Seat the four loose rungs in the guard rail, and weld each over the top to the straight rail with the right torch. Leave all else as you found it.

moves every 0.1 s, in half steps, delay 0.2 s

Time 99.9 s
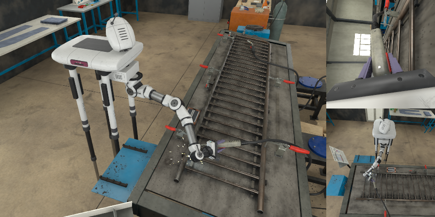C536 R593783543583511555508595469043e516732584

hold
hold
hold
R497494498504502490500
R496492495
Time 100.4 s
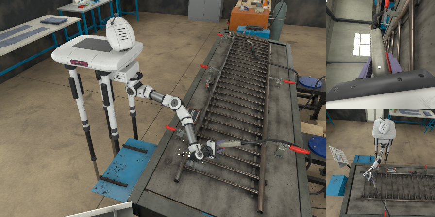C536 R593783543583511555508595469043e516732584

hold
R497492501
hold
hold
hold
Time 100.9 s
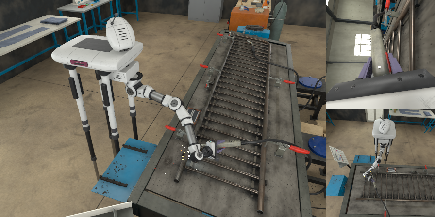C536 R593783543583510555509595469043e516732584

R499494502
hold
R501494503
R501494503
R500492504
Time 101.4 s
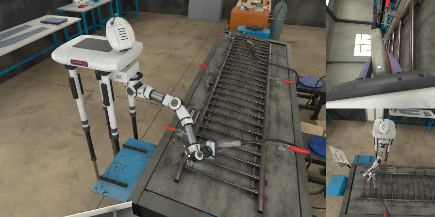C536 R593783543583510555509595469043e516732584

R500490504
R500488504502500492500
R500488504
R500490504
hold
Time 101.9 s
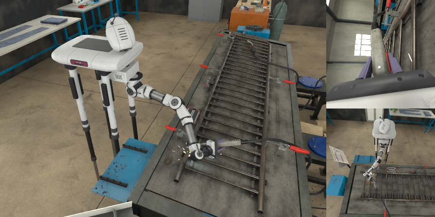C536 R593782544583509555509595470043e517731585

R499494502
R499494502
R498494503
R498494503501500491500
hold
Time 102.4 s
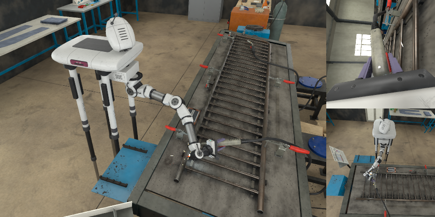C536 R594781545583509555509595470043e517730586

R499494502
R499494502
hold
hold
hold
